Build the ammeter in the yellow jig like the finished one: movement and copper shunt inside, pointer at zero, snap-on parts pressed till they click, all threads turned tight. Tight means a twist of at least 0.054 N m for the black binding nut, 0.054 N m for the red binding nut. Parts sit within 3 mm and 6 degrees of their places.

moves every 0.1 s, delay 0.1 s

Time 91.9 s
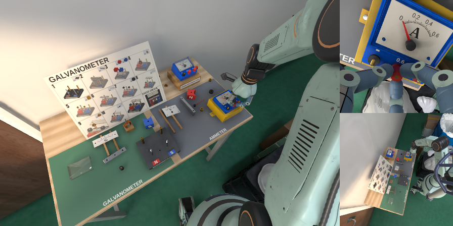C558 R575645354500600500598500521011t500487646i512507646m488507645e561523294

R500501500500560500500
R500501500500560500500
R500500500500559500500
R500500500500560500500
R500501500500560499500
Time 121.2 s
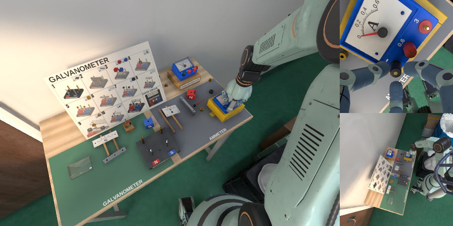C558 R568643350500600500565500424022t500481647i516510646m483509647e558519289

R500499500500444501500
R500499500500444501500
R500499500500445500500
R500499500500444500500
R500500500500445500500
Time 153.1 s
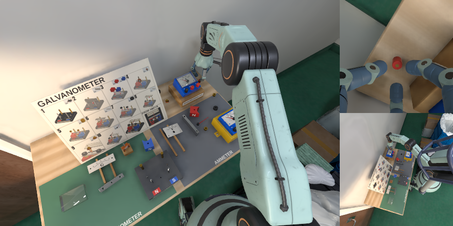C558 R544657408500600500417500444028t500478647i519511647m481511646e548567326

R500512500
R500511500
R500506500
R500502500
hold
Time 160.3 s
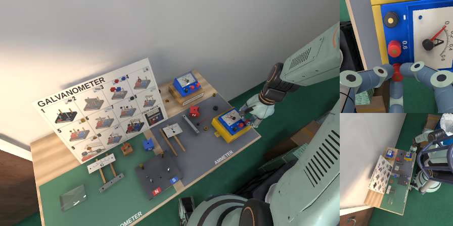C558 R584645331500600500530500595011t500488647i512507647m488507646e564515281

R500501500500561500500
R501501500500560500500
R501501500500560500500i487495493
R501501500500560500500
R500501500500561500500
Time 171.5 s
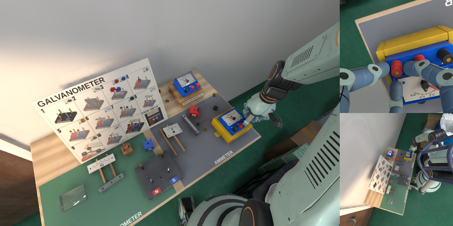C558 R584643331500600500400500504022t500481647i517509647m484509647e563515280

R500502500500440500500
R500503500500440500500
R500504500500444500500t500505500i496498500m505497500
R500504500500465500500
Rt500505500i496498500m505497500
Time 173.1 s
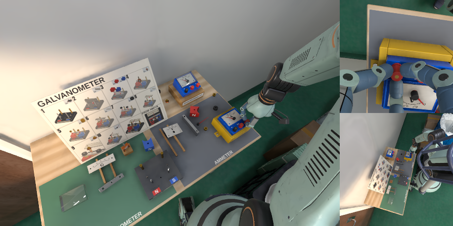C558 R584645331500600500400500497011t500487646i513507646m489507646e564515281

R500501500500560500500
R500501500500560500500
R500500500499560500500
R500500500499560500500
R500501500500560500500
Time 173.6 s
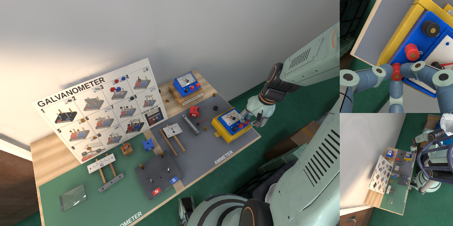C558 R584645331500600500454500589011t500487646i513506645m489506646e564515281

R500501500500560500500
R500500500500560500500
R500501500500560500500
R500501500500561500500
R500500500500561500500
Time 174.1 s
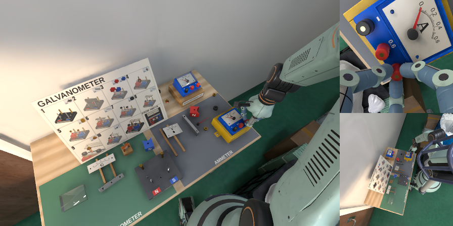C558 R584645331500600500559500580011t500487646i513506645m489506646e564515281

R500500501500560500500t500508496m507494496
R500501501500560500500
R500501500500560500500
R500500500500560500500
R500501500500560500500
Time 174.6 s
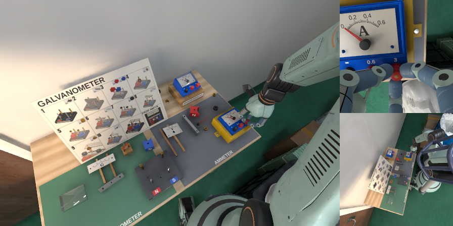C558 R584645331500600500596500471011t500487646i513506645m489505646e564515281

R500501500500561500500
R500500500500560499500
R501501500499559499500
R501501500500560500500
R501501500500556500500t500506497i493497497m506497497
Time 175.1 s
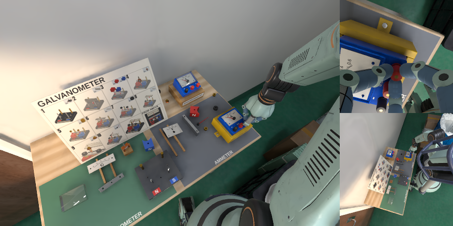C558 R584646331500600500526500403011t500487646i512506645m488505646e564515282

R500500499500536500500t500502499i498499499m502499499
R500500499500513500500t500499500i501500500m499500500
Rt500497500i503501500m498501500
Rm498501500
hold
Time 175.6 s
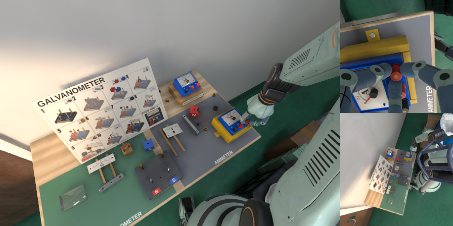C558 R584645331500600500483500402015t500484646i514507645m487506646e564515281

R500500500500495500500i500501500
R500498500500475500500
R500495500500453500500i499500500m499502500
R500495500500443500500
R500497500500440500500t500499500i501500500m498502500
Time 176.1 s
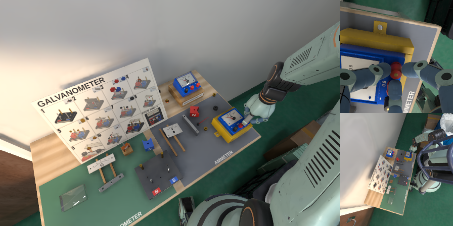C558 R584644331500600500530500405017t500484646i514508645m486507646e564515281

R500498501500440500500t500498501i501501501m498502501
R500499501500439500500i502501501
R500499500500440500500
R500499499500441501500t500499500
R500499500500440501500i501501500m500501500
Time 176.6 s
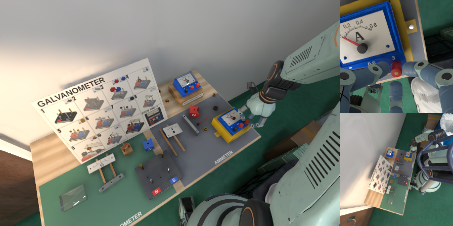C558 R584643331500600500600500496021t500482647i516509646m484509646e563514280

R501500500500440500500
R500500500500440500500
R500500500500440501500
R500500500500440501500
R500500500500440500500
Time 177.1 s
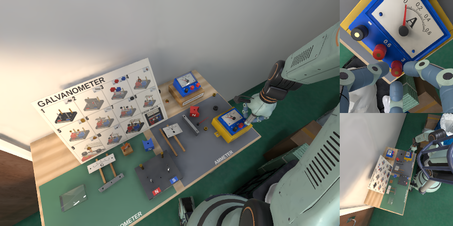C558 R584643331500600500556500583022t500481646i517509646m484510646e563514280

R500500500500440500500
R500500500500440500500
R500500500500441500500
R500500500500439500500
R500501500500439500500
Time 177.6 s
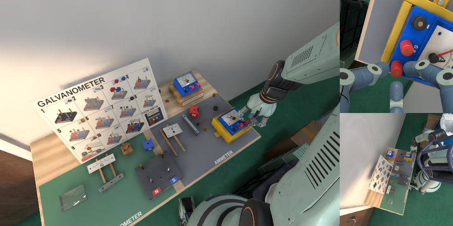C558 R584643331500600500440500580022t500481646i517509646m484510646e563514280

R500501500500440500500
R500501500500441500500
R500501500500440501500
R500502500500440500500
R500502500500440500500
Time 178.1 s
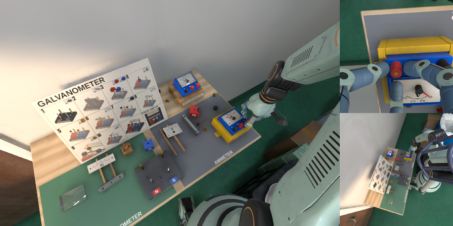C558 R584644331500600500400500492022t500481646i517509646m484510646e563515280

R500503500500440500500
R500504500500445500500t500505500i496498500m504498500
R500503500500465500500
R500502500m504498500
R500502500500498500500t500501500m501499500
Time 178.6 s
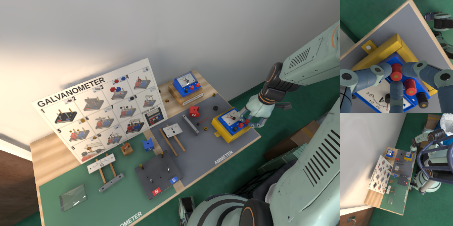C558 R584645331500600500442500419015t500485647i513508646m487508647e564515282

Rt500503498i496498498m504497498
Rt500506497i493496496m507495496
hold
R500500500500504500500m507496496
R500500500500525500500m507496496
R500500500500547500500
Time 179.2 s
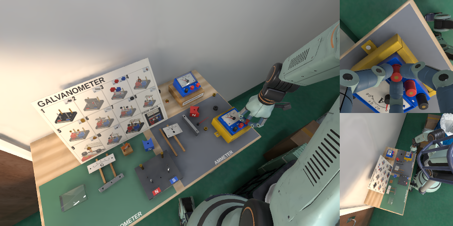C558 R584646331500600500440500420012t500486646i512507645m488507646e564515282

R500500500500557500500t500506497i493496497m508495496
R500500500500560500500t500507497i492496496
R500500500500560500500t500508497i491496496m509494495
R500500500500560500500
R500500500500560500500
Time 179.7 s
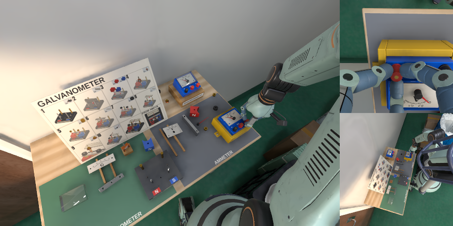C558 R584646331500600500400500508011t500487646i512506645m488507646e564515282

R500500500500560500500
R500501500500560500500
R500501500500561500500
R500500500500560500500
R500500500500560500500
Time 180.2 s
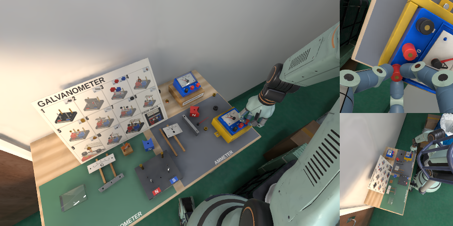C558 R584646331500600500475500597011t500487646i512507646m488507646e564515281

R500501500500560500500
R500501500500560500500
R501500500500560500500
R501500500500559500500
R500501500500561500500
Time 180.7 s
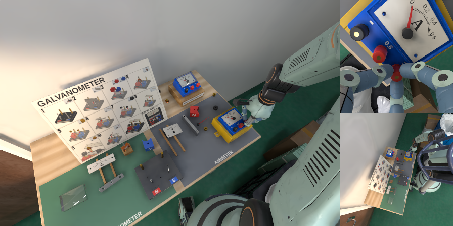C558 R584646331500600500576500565011t500487646i512507646m489507646e564515281

R500501500500561500500
R500500500500560500500
R500500500500560500500i490496495m508493495
R500501500500559500500
R500501500500559500500
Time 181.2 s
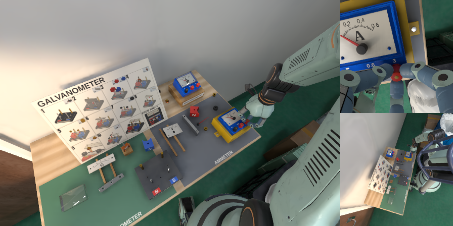C558 R584646331500600500595500469011t500487646i512507646m489507646e564515282

R500501500500560500500
R500501499500561500500
R500501499499561500500
R500500500499556500500t500506497i493497497m506495497
R500501500500536500500t500502499i498499499m502498499
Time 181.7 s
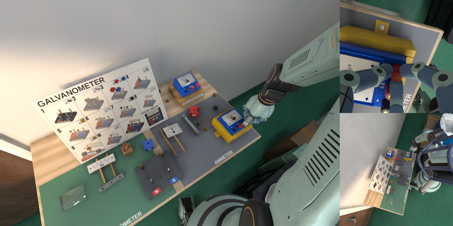C558 R584646331500600500515500401011t500487646i511507645m489507646e564515282

R500501500t500499500i501501500m498500500
Rt500497500i503502500m497501500
Rt500497500i503502500m496501500
hold
Ri501500500
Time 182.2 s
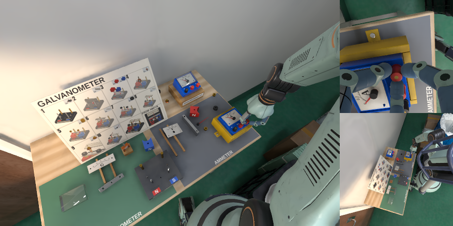C558 R584646331500600500483500401015t500484646i514508646m488508645e564515282

Rm496501501
R500500500500496499500
R500497500500476499500m495502501
R499495500500455500500
R500495500500444500500
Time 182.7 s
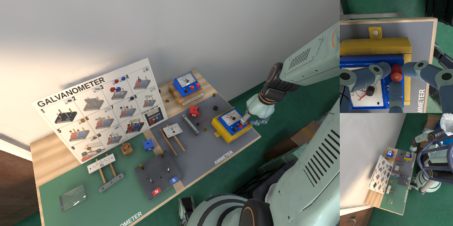C558 R584645331500600500508500400019t500483646i515509646m484508645e564515281

R500496500500443500500t500499500m500500501
R500498500500443500500t500498500i501501500
R500499500500442501500
R500499500500442501500i501501501m501500500
R501499500500443500500
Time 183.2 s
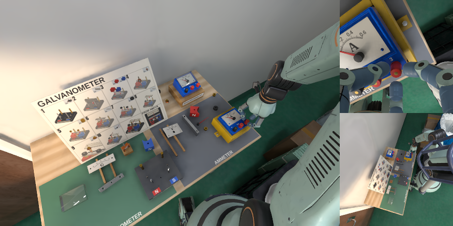C558 R584643331500600500591500459021t500481646i516509646m484509647e563515280

R500500500500442500500
R500501500500442500500
R500501500500443501500
R500501500500442501500
R500501500500442500500
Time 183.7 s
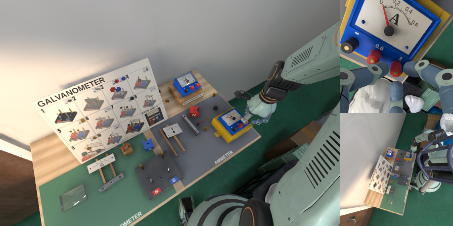C558 R584644331500600500572500569022t500481646i516510647m484509647e563515280

R500502500500442500500
R500504500500442500500
R500505500500446500500t500505500i496497500m504497500
R500504500500466500500
R500503500500488500500i495497500m504497500
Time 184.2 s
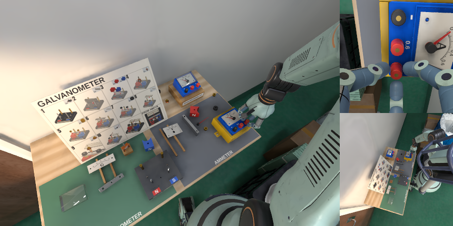C558 R584645331500600500490500600018t500483647i515509647m485508647e564515281

Ri497499499m503499499
R500501500500504500500t500504498i494496497m506497497
R500501500500521500500t500505497i493495495m507496496
R500501500500540500500t500507497i492495496m508496496
R500501500500549500500i491495495m507495496
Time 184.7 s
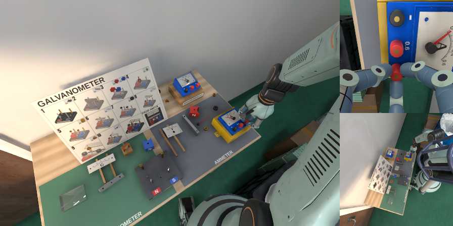C558 R584646331500600500507500600012t500486646i513507646m488507646e564515282

R500500500500550500500t500507497i490495495m508495496
R500500500500551500500t500508497i489494495m509494495
R500500501500551500500t500508496i489494494m510494495
R500501501500551500500
R500501500500548500500i489494494
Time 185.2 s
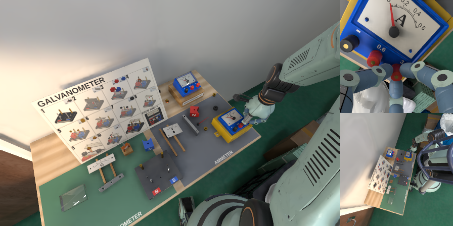C558 R584646331500600500585500553011t500486646i512507646m489506646e564516282

R500500500500530500500
hold
Rt500507497i491495495m508495495
Rt500505498i492496497m506496497
Rt500507497i491495495m508495495
R500501500t500510495i486493492m512493493
R500502499500503500500t500511495i486492492m513492493
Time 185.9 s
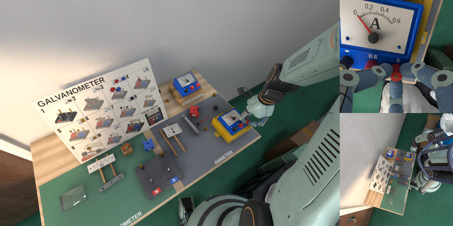C558 R584646331500600500598500519011t500486646i512507646m488506646e564516282

R500502499500514500500
R500501499500524500500t500511494i485491491m513492492
R500501500500519500500t500513494i483490490m515491491
R500501500500508500500t500514492i481489487m517490489
Rt500515492i480489487
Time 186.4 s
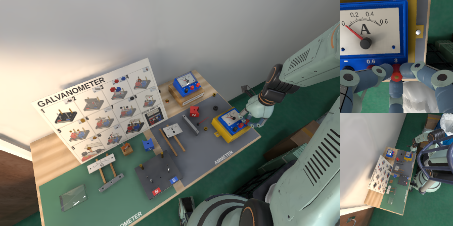C558 R584646331500600500600500495010t500487646i512506646m489506646e564516282

hold
R500500500500502499500t500512494i483491490m513492492
R500500499500515499500t500510495i485492491m511493493
R500501499500529500500
R501501499500535500500
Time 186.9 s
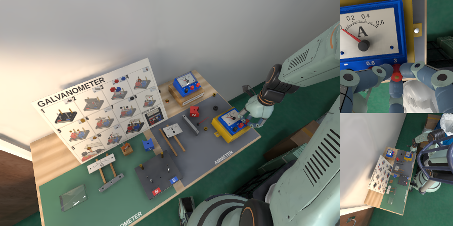C558 R584646331500600500598500479010t500487646i513506646m490506646e564515282

R501501500500533500500t500512494i482492490m512491492
R500501500500521500500t500514493i479493488m513489491
R500500500500508500500t500516492i477493488m514487490
Rm514486490
Ri477494488
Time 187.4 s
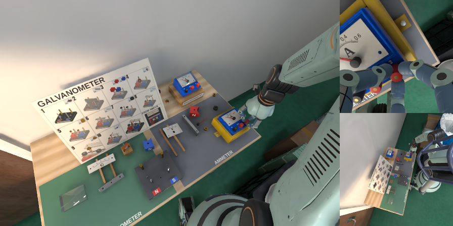C558 R584646331500600500582500443010t500487646i513504646m491508645e564516282

R501500500500503500500i477494487
R500501499500518500500
R500501499500532500500i477495487m514485489
R500500499500525500500
Rt501515492i476496487m513484489
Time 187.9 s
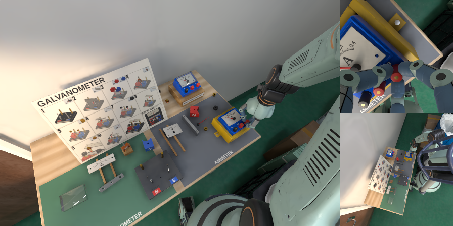C558 R584646331500600500566500425010t500487646i513504646m491508646e564515282

hold
hold
R500500500500498500500t500508496i488497494m507492495
R500500500500496500500t500501500i500499500m501500500
R500499499500493500500t500498500i502501500m498501500
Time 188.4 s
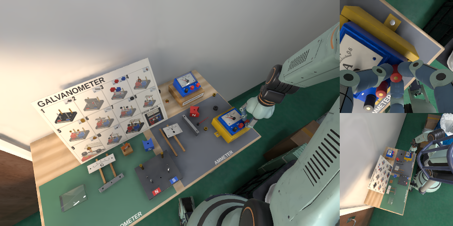C558 R584646331500600500560500420010t500487646i513504646m490507646e564515282

R500499499500490500500t500496500i503503500m497502500
R500499500500487500500t500496499i503503499m496502499
R500498500500486500500i502502500m497502500
R500499500500491500500i502502500m497501500
Ri501503501m497501501
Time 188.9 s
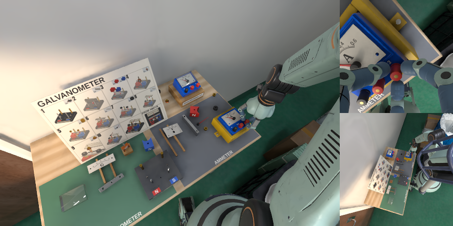C558 R584646331500600500575500434019t500482646i517506646m486510645e564515281

Rt500499501
Ri500503501m498500501
R500499500i500502500
R500497500
R501494501
R501489501
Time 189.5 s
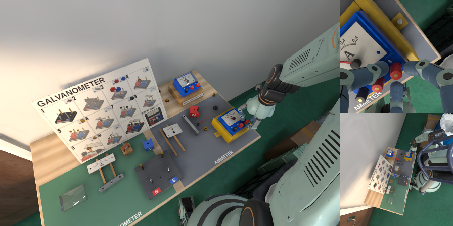C558 R584645331500600500577500436024t500480647i517510647m483510647e564515281

R498485499500498500500t500494500i505503500m495503500
R487485494500491501500t500482500i515509500m484509500
R475487488500483501500t500471500i525514500m475514500
R461489483500473502500t500465500i532518500m468518500
R451492479500464503500t500469500i528517500m472516500
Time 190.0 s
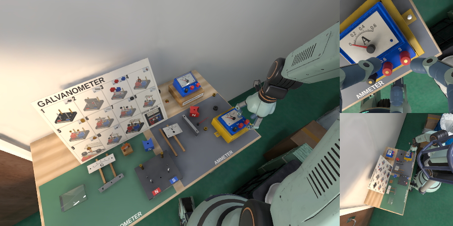C558 R577638327499600501587501451063t500459647i533519647m467519647e558510271

R445494476500457504500t500481499m481511499
R444496475500454505500t500491499
R443497475500453505500
R444498475501453505500
R442499475501451506500i501500500
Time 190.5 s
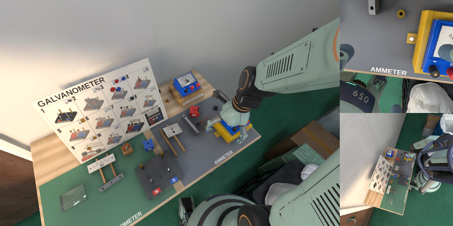C558 R547635314494600498595506530115t500434647i556533647m443533647e551506259

R443499475500450507500
R442500475499449507500
R443501475499449507500
R442501475498449508500
R442501476496450508500
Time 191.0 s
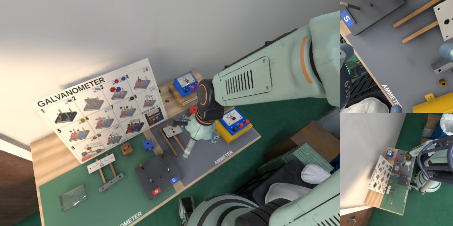C558 R519635302489599491540513591116t500434647i557533647m443533646e548506258

R442502477495450508500
R441503476493450508500
R442504476492452508500
R441504476491453509500
R441505476489454509500
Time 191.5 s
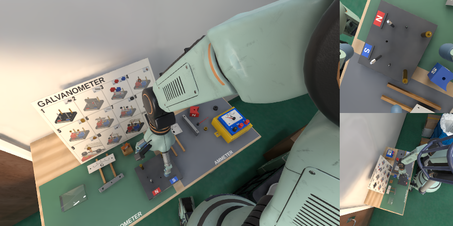C558 R488636289494596473450521584116t500434647i557533647m443533646e533511268

R441505476488456509500
R440506475487456510500
R441507475486457511500
R441509475485459512500
R441509475484460513500
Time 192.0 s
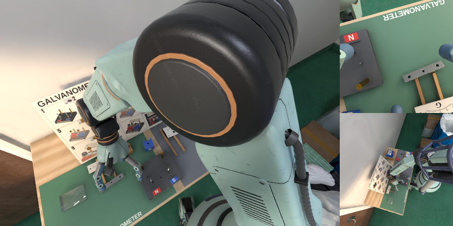C558 R457638275510588454403519514116t500434647i557533647m443533646e507524275

R442510476484462514500
R442512475483462515500
R444514476483464516500
R448517477485467517500
R459520481488474515500
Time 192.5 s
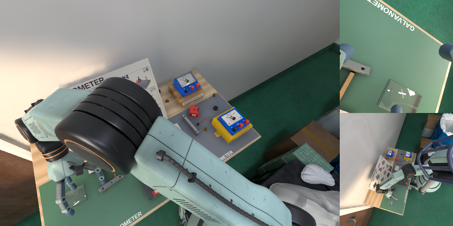C558 R427643262528577443419488443116t500434647i557533647m443533646e479551273

R471520486491482511500
R485514494495491507500
R495506499498498503500
hold
hold
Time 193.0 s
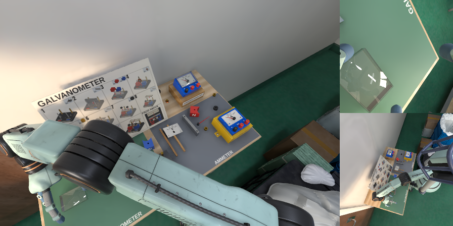C558 R413650256532574441442466426116t500434647i557533647m443533646e469570269

R499509502
R498517504
R499519503
R500517501
R500510500
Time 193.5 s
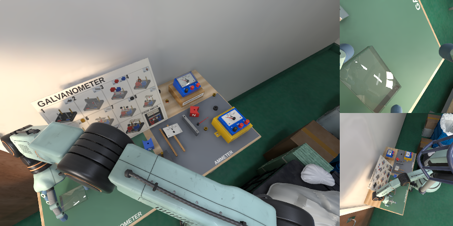C558 R413657257532574441442466426116t500434647i557533647m443533646e468575270

hold
hold
hold
Rt500512500i490494500m511494500
hold
Rt500511500i490494500m510494500
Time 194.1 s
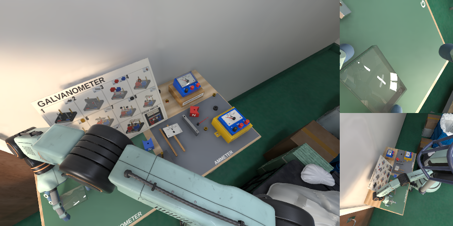C558 R413658257532574441442466426113t500436647i556532647m445532646e468575270

Rt500494500i496498500m499500500
Rt500494500i499500500m501498500
Rt500499501i496498500m506495501
Rt500509500i489494499m513492500
Rt500513500i486492499m515491499
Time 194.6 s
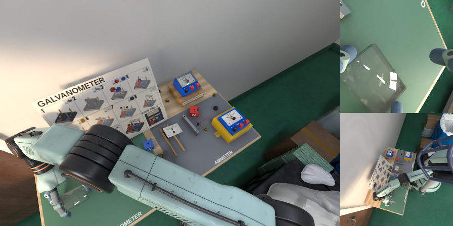C558 R413658257532574441442466426100t500438647i547527647m451529646e468575270

hold
Rt500513499i492495498m513488498
Ri496498499m510486498
R500500501t500509500i501500500m506487499
Rt500507500i505503501m504488499
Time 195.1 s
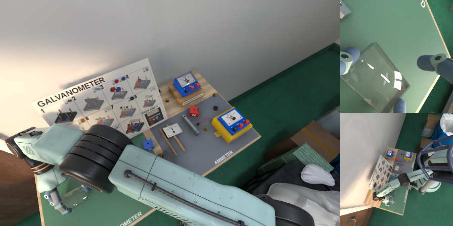C558 R413658257532574441442466426083t500442646i532519645m457531646e468575270

Rt500505500i506503501m503489500
Rt500505500i506503501m503491500
Rt500504500i505503500m503493500
R499498500i504502500
R499496500t500507501i499500500m507491500
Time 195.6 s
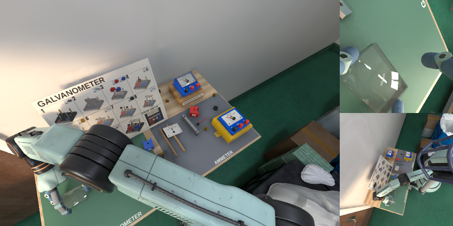C558 R413658257532574441442466426089t500441646i538522646m454529646e468576270

R500493500t500510500i494497499m511488499
R501489500t500512500i491495499m513487498
R500490500t500512500
R500495500t500510500i498499500m510488499
Rt500508501i503502501m506489500
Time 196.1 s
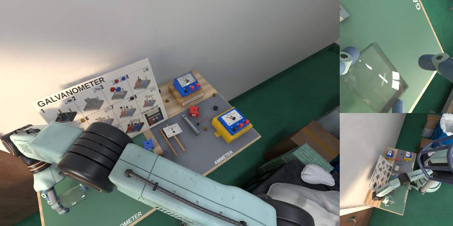C558 R413654257532574441442466426084t500441646i533519645m456529646e468573270

Rt500507500i506503501m504490500
Rt500505500i506503501m503492500
R499492504500502501500i505503500m503493500
R497478511499506504500t500504500i504502500m504494500
R503466521497511505500t500507501i501500500m506492500
